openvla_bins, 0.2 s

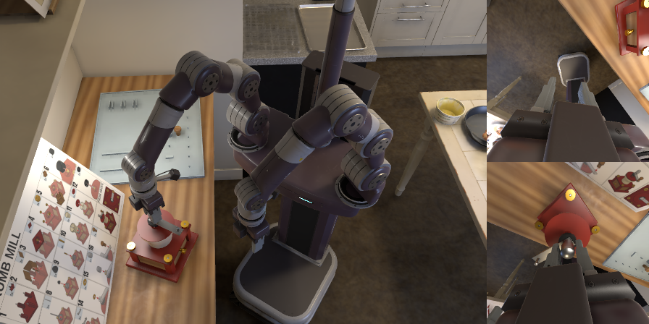R -262 151 1239, 0 63 78, -66 -59 47, 31. L 20 212 1163, 1 62 78, -60 -62 50, 46. Base. Camera 1292, 0 -62 -78

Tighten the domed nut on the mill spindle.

128 128 128 129 71 58 84 91 124 135 128 167 180 125 128 128 128
